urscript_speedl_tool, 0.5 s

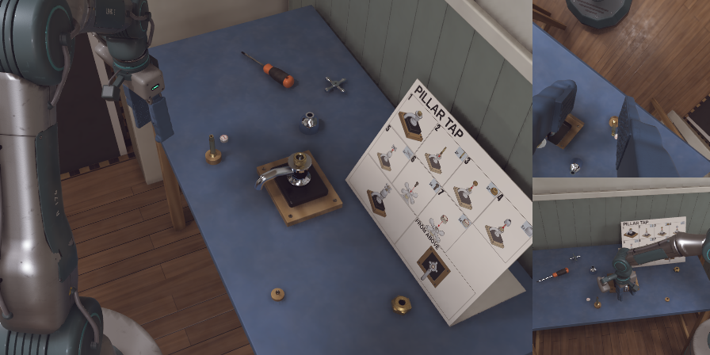R -246 893 896, 0 100 0, -72 0 69, 51. Base. Camera 2000, -1 77 64, 100 1 0

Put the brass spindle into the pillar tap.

speedl(in_tool([-0.172, 0.030, 0.094, 0.00, 0.00, -1.02]), a=5)
rq_move(179)
set_base([0.000, 0.000, 0.000])
